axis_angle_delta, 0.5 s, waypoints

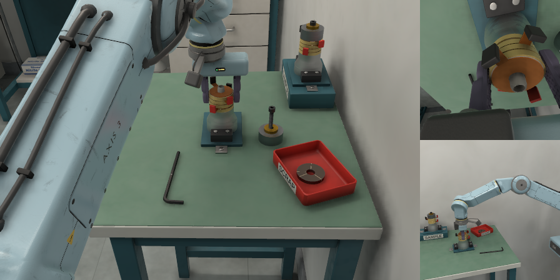R 721 -139 83, -1 0 -100, 2 -100 0, 49. Camera 7 -191 504, 80 6 -60, 5 -100 -4

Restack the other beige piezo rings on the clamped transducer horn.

position: 0.1 0.2 0.5; gripper: 6.3
